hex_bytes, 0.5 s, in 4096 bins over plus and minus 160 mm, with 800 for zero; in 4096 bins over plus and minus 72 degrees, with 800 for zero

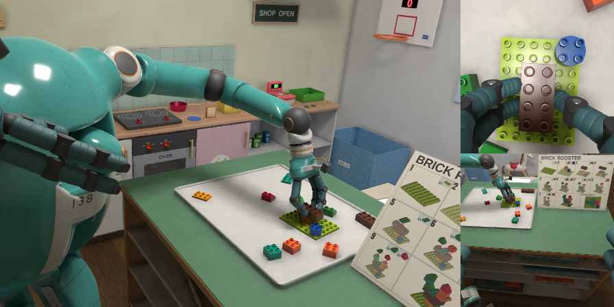R -152 178 424, 69 46 56, 64 -2 -77, 126, tips 0 -75 146, 12 74 147, -12 74 147. L 243 540 978, 23 95 -21, -76 5 -64, 26, tips 0 22 145, 12 -21 146, -12 -21 146. Base. Camera 591, 2 38 93, 100 -6 0

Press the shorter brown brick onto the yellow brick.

8008008008008008000008008008008008008008008008008D77986C97FB82A81B9CE8009298218006FA8128006F9812800800800
